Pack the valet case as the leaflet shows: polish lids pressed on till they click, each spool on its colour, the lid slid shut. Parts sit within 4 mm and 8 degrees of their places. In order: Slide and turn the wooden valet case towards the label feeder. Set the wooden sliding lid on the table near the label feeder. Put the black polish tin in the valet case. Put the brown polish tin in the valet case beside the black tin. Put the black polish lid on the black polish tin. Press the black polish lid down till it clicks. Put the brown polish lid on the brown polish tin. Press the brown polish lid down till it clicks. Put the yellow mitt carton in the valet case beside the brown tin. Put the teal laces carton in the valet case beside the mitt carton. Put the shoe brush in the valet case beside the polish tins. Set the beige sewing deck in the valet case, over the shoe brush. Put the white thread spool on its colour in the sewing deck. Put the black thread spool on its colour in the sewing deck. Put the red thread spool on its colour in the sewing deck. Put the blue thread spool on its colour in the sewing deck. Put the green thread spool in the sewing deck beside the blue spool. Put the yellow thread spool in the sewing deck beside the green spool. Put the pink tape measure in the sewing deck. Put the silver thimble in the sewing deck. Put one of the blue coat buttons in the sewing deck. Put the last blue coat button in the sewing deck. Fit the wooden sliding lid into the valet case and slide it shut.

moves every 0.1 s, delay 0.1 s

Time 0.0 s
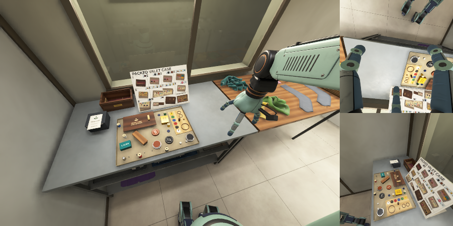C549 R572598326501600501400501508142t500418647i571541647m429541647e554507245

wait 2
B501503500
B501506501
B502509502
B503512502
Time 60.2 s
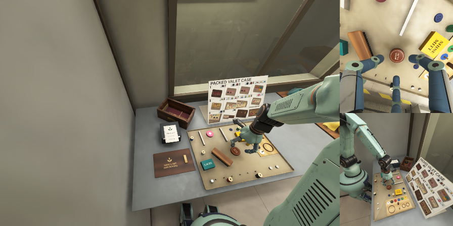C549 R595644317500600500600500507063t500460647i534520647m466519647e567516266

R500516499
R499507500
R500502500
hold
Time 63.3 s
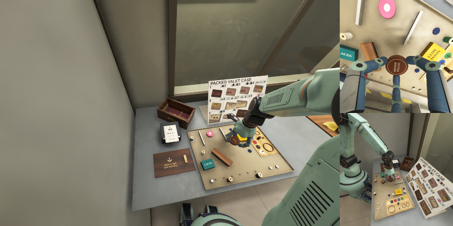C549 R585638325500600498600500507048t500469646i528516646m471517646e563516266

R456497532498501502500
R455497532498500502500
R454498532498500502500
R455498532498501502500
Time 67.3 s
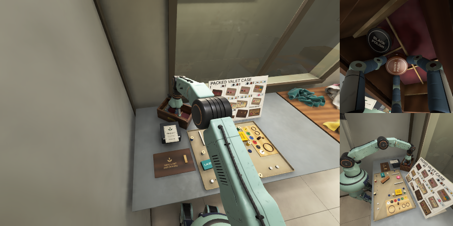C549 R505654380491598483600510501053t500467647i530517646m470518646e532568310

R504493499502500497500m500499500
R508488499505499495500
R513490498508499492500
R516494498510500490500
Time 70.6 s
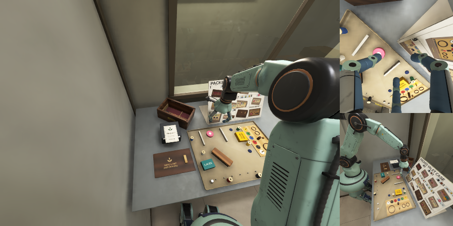C549 R574635358503600505589495544073t500455647i538522646m462522646e561526282

R549502483501490501500
R548502483501490500500
R548505483500490500500
R544509484500490500500
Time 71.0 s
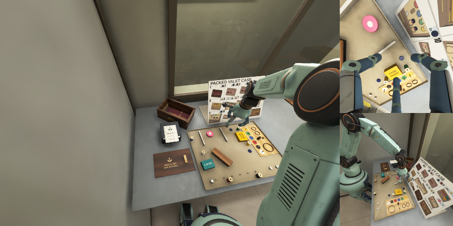C549 R596636351501600507582495558073t500455647i538522646m462522646e569525279

R533518488501493500500
R520525493501496500500
R509523497500498499500
R503516499
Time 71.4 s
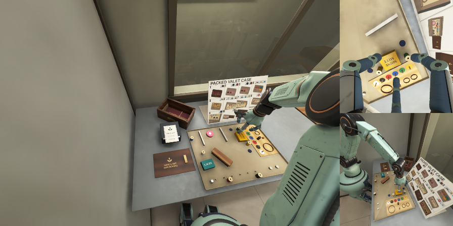C549 R611643346500600508575495566073t500455647i539522646m462522646e577528280

R500508500
hold
hold
hold
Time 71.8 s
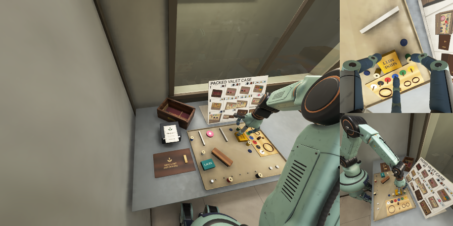C549 R612647345501600508574494567073t500455647i539522646m462522646e578530282

hold
R502511499500501500500
R503522498
R502522499
R500516499
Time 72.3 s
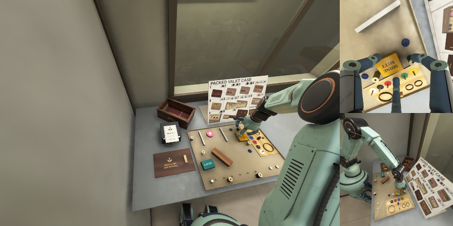C549 R612654345500600508575495566073t500455647i539522646m462522646e579532284

R500508500
hold
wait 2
Rt500510500i496498500m504498500
hold
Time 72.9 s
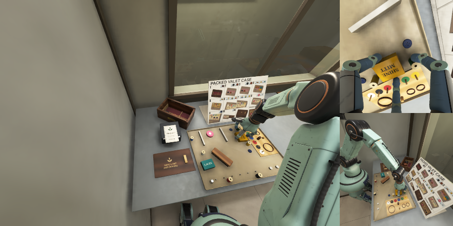C549 R613657345501600508575494566073t500455647i539522646m462522646e581534285

Rt500505499i496498500
Rt500503499i496498500m504498500
Rt500501500i496498500m499500500
Rt500499500i496497500
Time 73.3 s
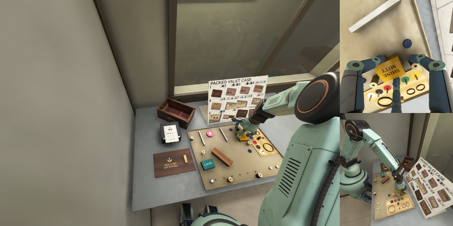C549 R613657345501600508575494566063t500462646i535520646m465521646e581534285

Rt500502500m503497500
Rt500506498i494496498m509494498
R498493500t500508498i493496498m510494498
R494482502499499501500t500508498m509494498
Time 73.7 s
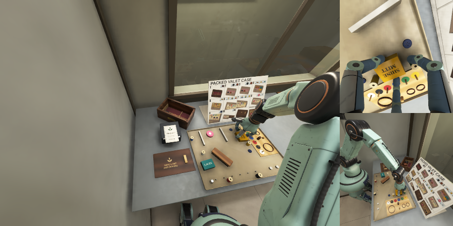C549 R613657345501600508575494566059t500463646i530517646m466520646e581534285

R482478506498495502500m507493499
R467481511496490502500t500507499m506492499
R456486515495487503500m506491499
R452488517494486504500m506491498
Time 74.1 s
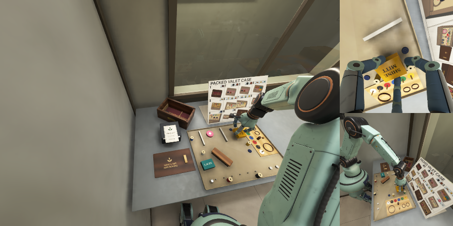C549 R604649347498600505570498572052t500464646i525514645m468522646e576531284

R452488516494486505500
R452488516495486505500
R453489516496486506500t500506499m504491498
R452489517496486506500i501501500
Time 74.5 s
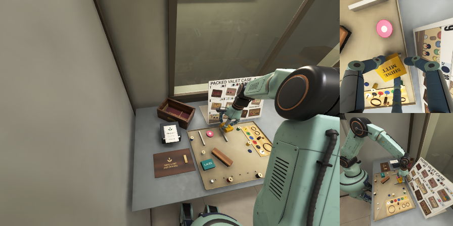C549 R583643354492600495553508585052t500464646i525514645m468521647e568532288

R452489517496486506500
R453489516496486506500
R452489516496486507500
R453489516496486507500t500507498i499499500m506491498
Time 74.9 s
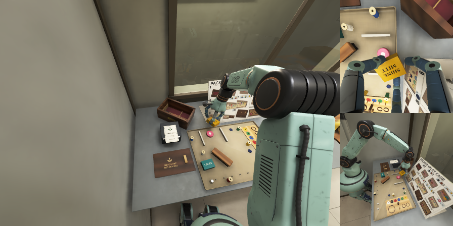C549 R562638361486598487532517593053t500464647i525515645m467520647e561536293

R452489517496486508500
R452489517497487508500
R453490516497487508500m507491498
R454490515497487508500
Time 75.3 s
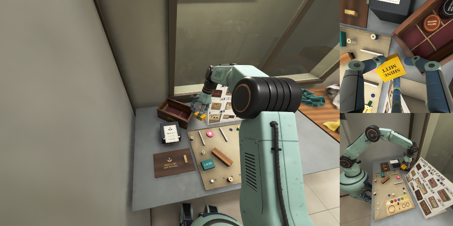C549 R540633368480595477510525596053t500464646i525514645m467520647e553545300

R456491515498488508500
R462494513498490507500
R474500509499493505500m506491498
R486507505500496504500
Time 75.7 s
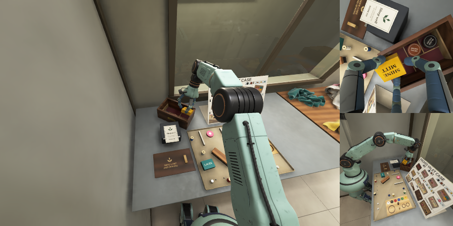C549 R521629374475592469490529595053t500464646i524514645m467520647e546558308

R494508502500499502500
R498505501
hold
Rt500506499m505491498
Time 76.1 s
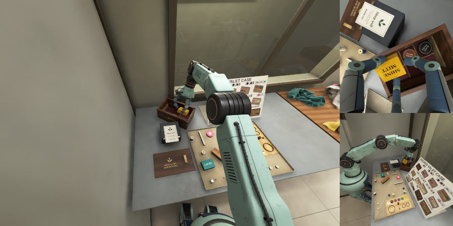C549 R517631375473591468485529595053t500464646i524514645m467520647e544563310

hold
hold
R502511499i501501500
R503523498
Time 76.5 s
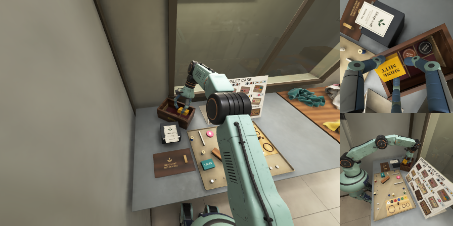C549 R517632375473591468485529595053t500464647i524514645m466519647e544563310

R502532498500500499500
R500535499
R499531500t500507498i499499500m507492498
R500524500
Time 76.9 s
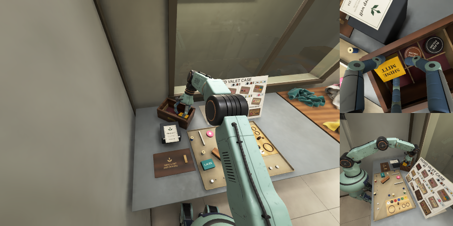C549 R518646374474591468485529595054t500463647i525515645m466519647e544566311

R500517500
R500511499m507491498
R499505500
hold
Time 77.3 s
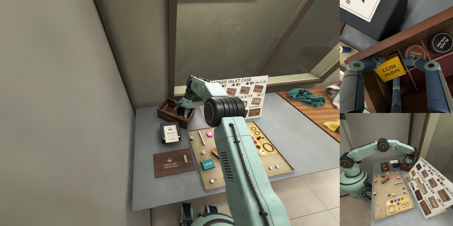C549 R518652374474591468486529595053t500464647i524514645m467519646e544569312

R500500500
hold
Rt500505499m505494499
Rt500502500m502498500
Rt500499500i501501500m499500500
Rt500497500i503502500m497501500
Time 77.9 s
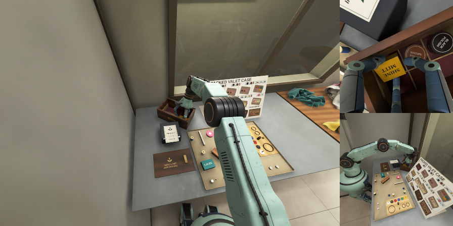C549 R518652374474591468486529595053t500463647i524514645m466520647e544569312

Rt500496500i504502500m496502500
Rm497501500
Rt500497500
Rt500497500m500499500
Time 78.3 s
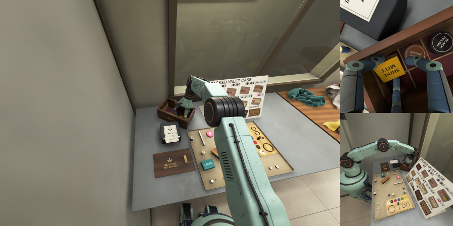C549 R518652374474591468486529595059t500461647i528516645m463521647e544569312

R500500499500501500500t500496500m502499500
R500498500500505500500
R501495502500510500500t500495500
R501492504500514500500
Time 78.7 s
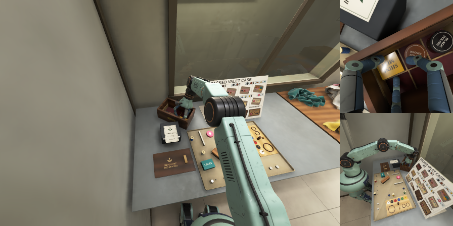C549 R518652374473591469489529595059t500461646i528516645m464521647e544569312

R501489504500515500500t500496501
R501478503500513500500
R501465502500509500500
R500459501500505500500t500499500
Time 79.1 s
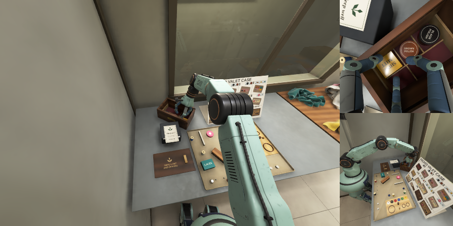C549 R518646376467591475508529595061t500457647i528516645m465521647e546562310

R500460501t500502500i505503501
R500469500t500503500i506504502
R500480500
R500491500i503502501
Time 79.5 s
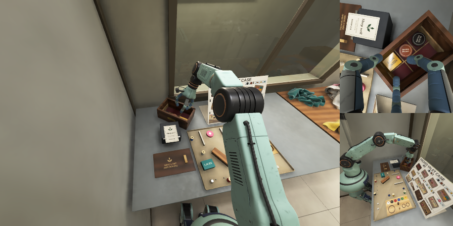C549 R518630377466591477513529595064t500458647i531518645m465521647e547555306

hold
Ri501501500
hold
B499500500
B490498500
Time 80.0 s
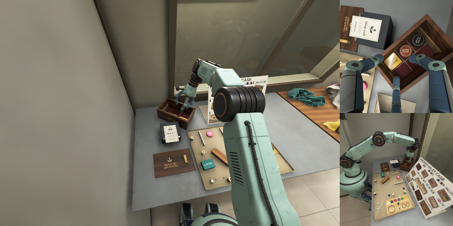C549 R518628377466591477513529595065t500459647i534520646m465521647e547555306

B476496499
B464495499
B459494499
B465495499
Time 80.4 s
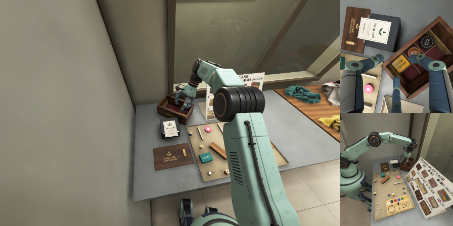C549 R518628377466591476512529595065t500459647i535520646m465521647e547555309

B481497499
hold
hold
hold
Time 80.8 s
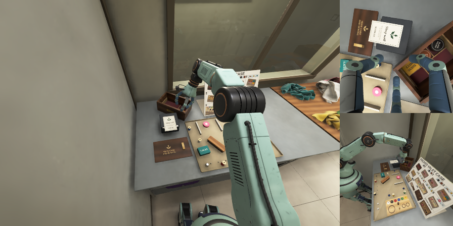C549 R518627377466591477513529595065t500459647i535520646m465521647e547555306

hold
hold
hold
R501499500t500499500i501501500m499500500
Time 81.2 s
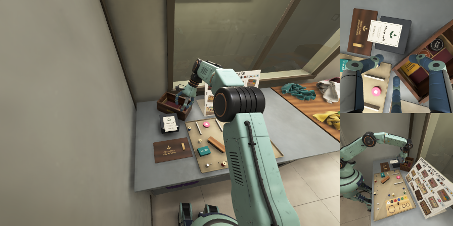C549 R518627377466591477513529595065t500459647i535520646m465521647e547555306

R504493492501499499500t500490500i509505500m491505500
R508489482503497498500
R514497468504494496500i508504500
R520508456505492495500
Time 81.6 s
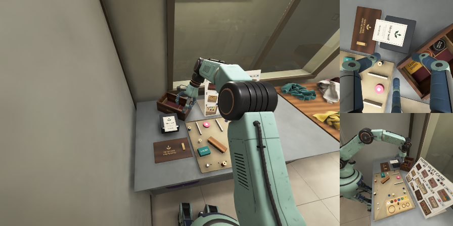C549 R521625371469593479510526596082t500451647i542524647m458524647e547548302

R522513452506491494500
R522515451506490494500
R523516450505490493500
R523515451504491493500
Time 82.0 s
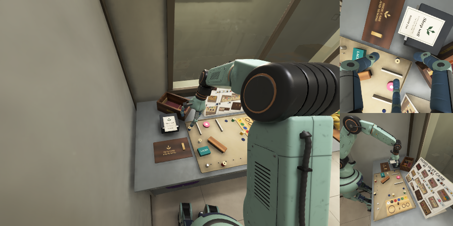C549 R531631350479596484498516599085t500449647i544525646m456525647e549530287

R523515451504491493500
R522515451504490493500
R522515451504490493500
R522515452503491493500
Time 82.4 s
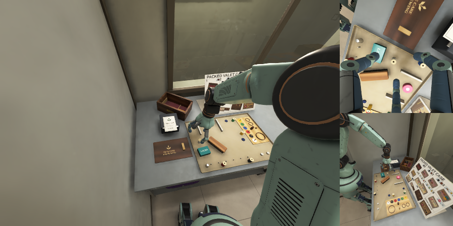C549 R541638329491599489484509598086t500449647i544525646m456525647e551519273

R519514458502492493500
R515514466502493494500
R510515478
R505513490500498498500
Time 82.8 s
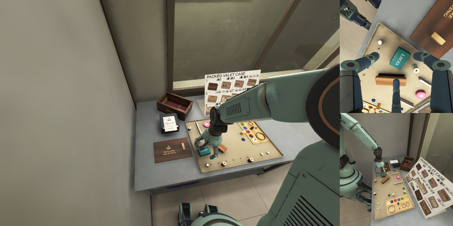C549 R549645312500600493474507596086t500449647i544525646m456525647e552514264

R502508497
hold
R500500500
hold
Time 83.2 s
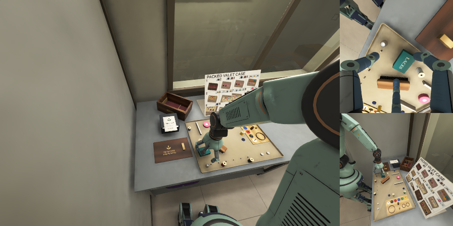C549 R550647310502600493473507596086t500449647i544525646m456525647e552514265

hold
hold
R500511501i499500500
R499521501t500504500i495497500m505497500
R499522501500501500500t500503500i498499500m503499500
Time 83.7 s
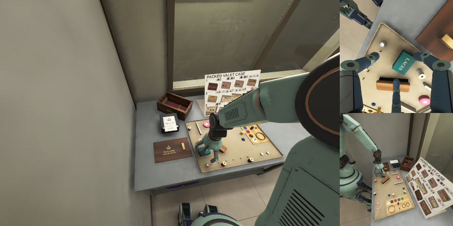C549 R550651311502600493473507596085t500449647i544525646m456525647e552515267

R500516501t500504500i496497500m505497500
R500507500t500501500i501500500m500500499
R500502499m499500500
R500500500i501501500
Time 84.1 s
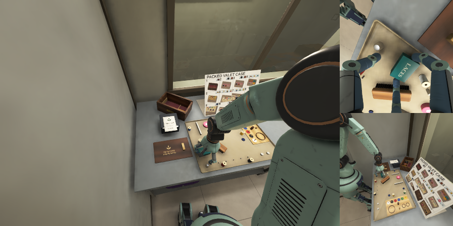C549 R550656311502600493474507596078t500453647i541523647m460523646e552518272

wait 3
Rt500505499i496498500m504498500
hold
Rt500505500i496498500m504498500
Rt500500501i499500500m501500500
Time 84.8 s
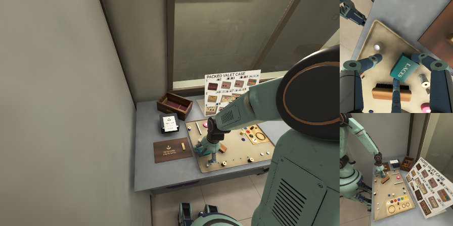C549 R550656311502600493474507596073t500457646i539523647m461523647e552518272

Rt500503499i495497499m505497499
Rt500506499i491495499m509495499
hold
Rt500505499i490496498m510496498
R500494500t500497501i498501500m503501500
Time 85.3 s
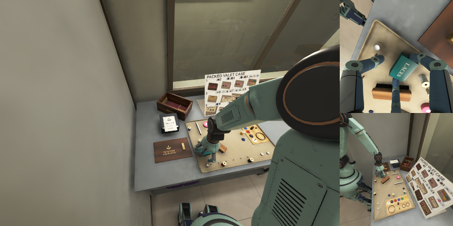C549 R550656311502600493474507596066t500462646i538519646m462520647e552518272

R500483500i497502500
R500475500m504502500
R500472500i495501500
R500475500m505501500
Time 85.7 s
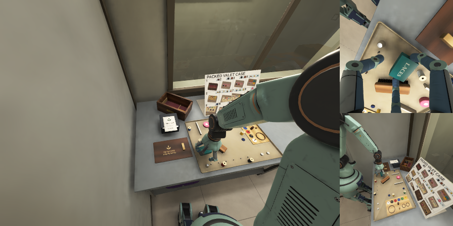C549 R550650311502600493474507596069t500460647i538521647m462521647e552515267

R500481500i494500500m506500500
R500490500
R500497500i493499500m507499499
Ri493499499
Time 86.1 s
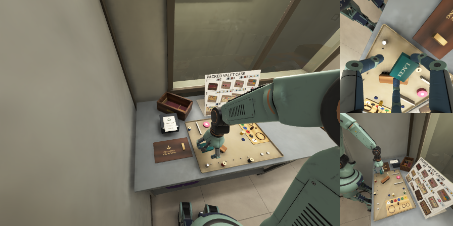C549 R550642311502600493474507596069t500460647i538522647m462522647e552512260

Ri492498499m507499499
Rm508498499
Ri491498499 B504502500
Ri491498498m509498498 B515507500
B529514501
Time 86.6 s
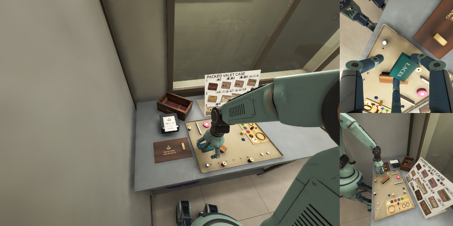C549 R550641311502600493474507596069t500459647i538522647m462521647e552512261

Ri490498498 B540520501
Ri490498498m510498498 B545522501
B541520500
Ri489498498m511498498 B531515500
